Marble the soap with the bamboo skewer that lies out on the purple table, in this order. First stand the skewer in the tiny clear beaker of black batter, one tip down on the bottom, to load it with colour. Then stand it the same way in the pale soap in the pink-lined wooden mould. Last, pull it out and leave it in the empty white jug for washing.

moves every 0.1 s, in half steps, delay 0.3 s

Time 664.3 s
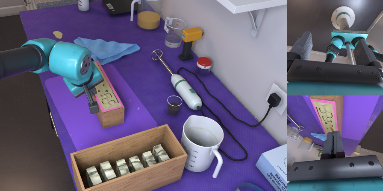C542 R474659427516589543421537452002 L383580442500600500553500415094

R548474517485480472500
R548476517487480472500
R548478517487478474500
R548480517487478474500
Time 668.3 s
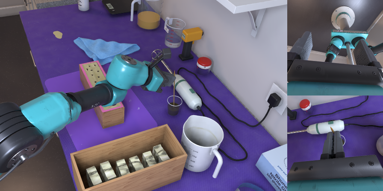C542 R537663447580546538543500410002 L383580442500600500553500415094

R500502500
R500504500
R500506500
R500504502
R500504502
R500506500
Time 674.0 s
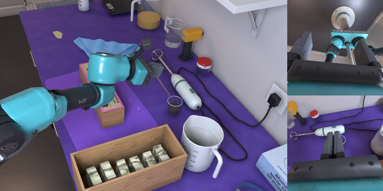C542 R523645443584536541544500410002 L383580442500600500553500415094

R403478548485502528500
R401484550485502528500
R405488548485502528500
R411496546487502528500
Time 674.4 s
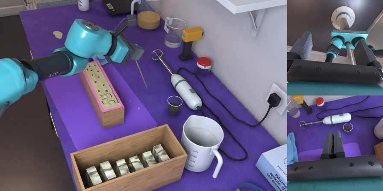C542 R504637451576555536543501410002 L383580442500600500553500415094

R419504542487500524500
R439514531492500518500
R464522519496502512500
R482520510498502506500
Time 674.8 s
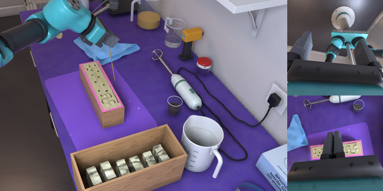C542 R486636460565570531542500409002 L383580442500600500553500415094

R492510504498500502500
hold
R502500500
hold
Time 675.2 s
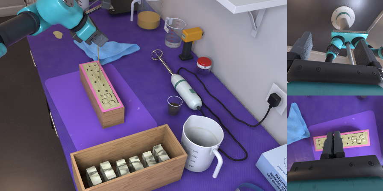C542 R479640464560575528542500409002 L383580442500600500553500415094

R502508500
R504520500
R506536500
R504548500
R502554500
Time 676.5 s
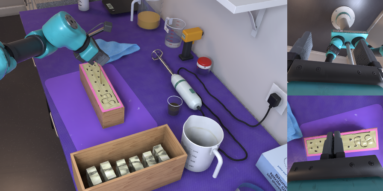C542 R480660464560575527542500409002 L383580442500600500553500415094

hold
R496498498
R486498494502500496500
R476498489504500494500
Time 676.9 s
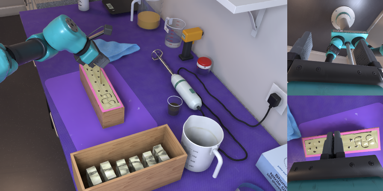C542 R480662464560576527542500409002 L383580442500600500553500415094

R470500487504500492500
R472498487502500492500
R476500491502498494500
R484500494502500496500
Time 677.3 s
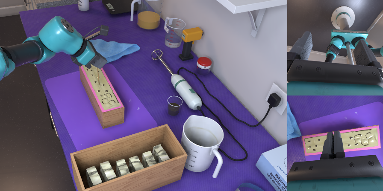C542 R477661462562573529542500409002 L383580442500600500553500415094

hold
R500500498500500500522
hold
R500500500
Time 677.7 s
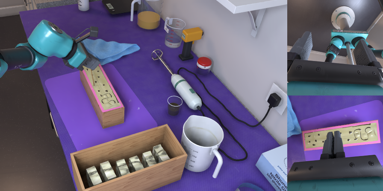C542 R472661460565570530542500409002 L383580442500600500553500415094

hold
hold
hold
R498498498
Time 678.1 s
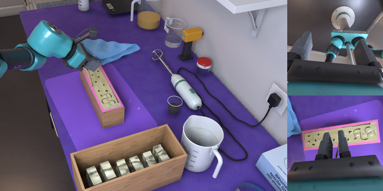C542 R472661460565570530542500409024 L383580442500600500553500415094

R492496496
R488496494
R488496494
R490496496
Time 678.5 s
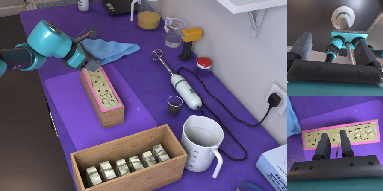C542 R472661460565570530542500409024 L383580442500600500553500415094

hold
hold
hold
R500502500500500500476
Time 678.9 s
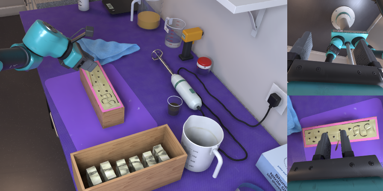C542 R470660459565570530542500409024 L383580442500600500553500415094

hold
R500500500
hold
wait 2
R502490500
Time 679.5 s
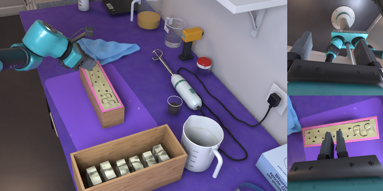C542 R470660459565570530542500409006 L383580442500600500553500415094

R504470500
R506446502
R506424504
R512410500
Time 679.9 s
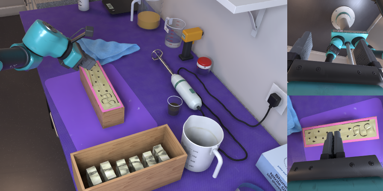C542 R470659459565570530542500409002 L383580442500600500553500415094

R520406492500502500500
R536414479500506498500
R551426465500508498500
R565438451500508498500
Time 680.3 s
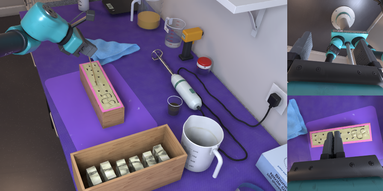C542 R471644459565570530542500409002 L383580442500600500553500415094

R571444444500510498500
R573454442500512498500
R577462440500512498500
R579468436502512498500
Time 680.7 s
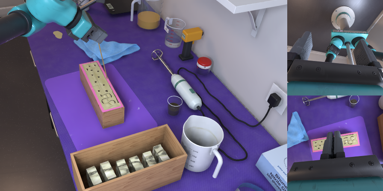C542 R484626451567569527537500407002 L383580442500600500553500415094

R581478434502512498500
R581486436500512498500
R581494436500512498500
R581498436500512498500
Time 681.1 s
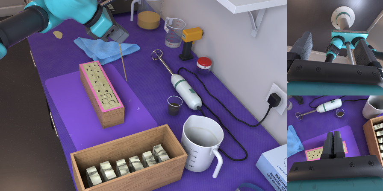C542 R501618437570568521528500404002 L383580442500600500553500415094

R583500434500512498500
R583500436500512498500
R583500434500512498500
R579504438500512498500
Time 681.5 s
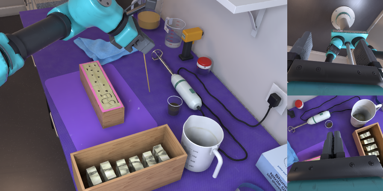C542 R519617423572567515520500402002 L383580442500600500553500415094

R581506436500512498500
R573510442500510498500
R563516451500510498500
R545520465500508498500
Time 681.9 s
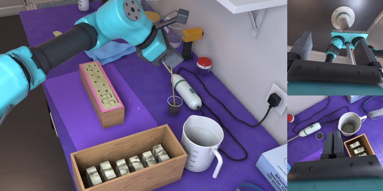C542 R537618409574567508511500401002 L383580442500600500553500415094

R528526479
R514520488
hold
hold
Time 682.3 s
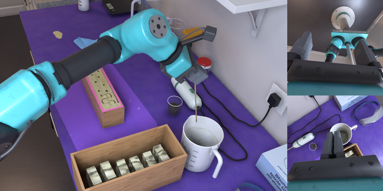C542 R548621400575566504505500400002 L383580442500600500553500415094

hold
R498518502
R498538504
R498558504
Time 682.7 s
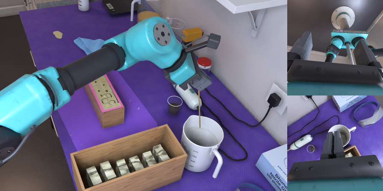C542 R550623398575566504505500400002 L383580442500600500553500415094

R496572502
R496580500
R498582502500500500500
R498582502
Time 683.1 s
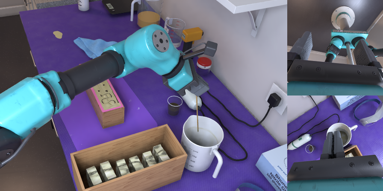C542 R549631399575566503505500400002 L383580442500600500553500415094

R498578500
R498564500
R500554500
R500540500
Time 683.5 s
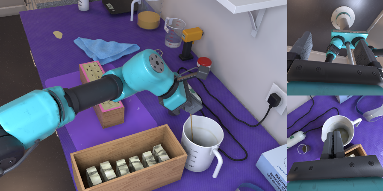C542 R549648399575566503504500400002 L383580442500600500553500415094

R500528500
R498512500
hold
hold
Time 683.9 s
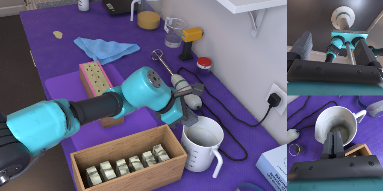C542 R549660399575566503504500400002 L383580442500600500553500415094

hold
hold
hold
hold
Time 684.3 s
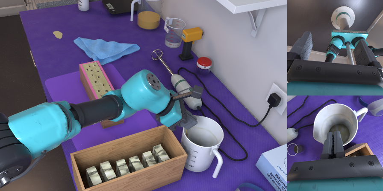C542 R548662399575566503505500400002 L383580442500600500553500415094

R500500500500502500528
hold
hold
hold
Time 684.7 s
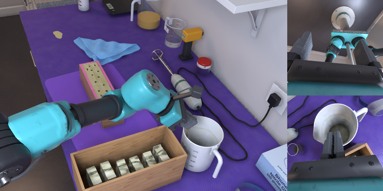C542 R548662399575566503505500400002 L383580442500600500553500415094

hold
hold
R498498500500500500540
R488486500500500500540
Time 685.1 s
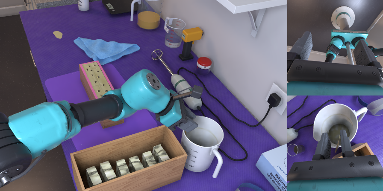C542 R548662399575566503504500400029 L383580442500600500553500415094

R474470499500500500540
R456454497500500500540
R444444495500500500537
R434444497
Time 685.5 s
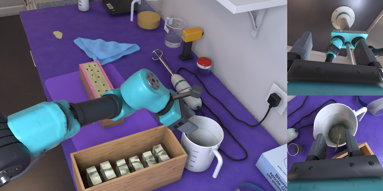C542 R547660399575566503504500400053 L383580442500600500553500415094

R432448497
R436454497
R442462497
R452470499
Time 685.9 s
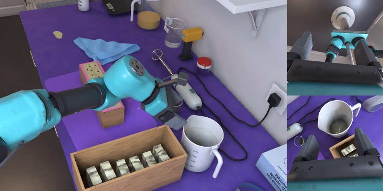C542 R536650398576565503504500400084 L383580442500600500553500415094

R466478497
R484488500
hold
R500502500
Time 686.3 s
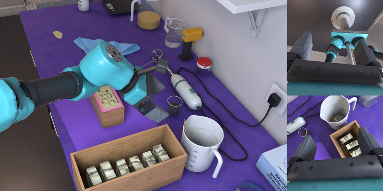C542 R522640398576565503504500400094 L383580442500600500553500415094

hold
hold
hold
hold
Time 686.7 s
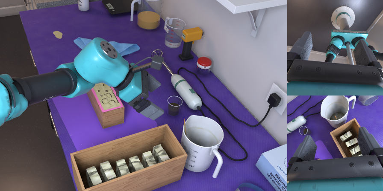C542 R521639398575566503504500400094 L383580442500600500553500415094

hold
hold
hold
hold
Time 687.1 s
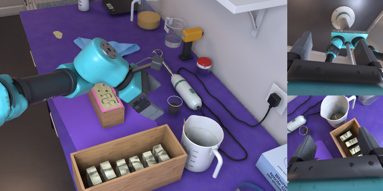C542 R521640398575566503504500400094 L383580442500600500553500415094

hold
hold
hold
hold
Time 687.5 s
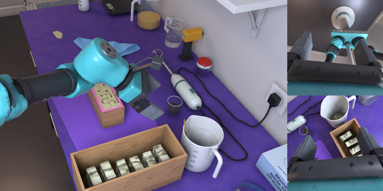C542 R521640398575566503504500400094 L383580442500600500553500415094

hold
hold
hold
hold
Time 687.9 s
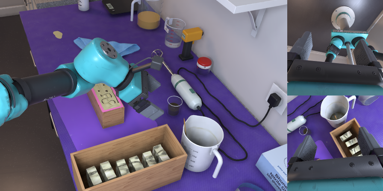C542 R521640398575566503504500400094 L383580442500600500553500415094

hold
hold
hold
hold
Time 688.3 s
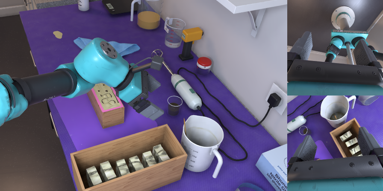C542 R521640398575566503504500400094 L383580442500600500553500415094

done
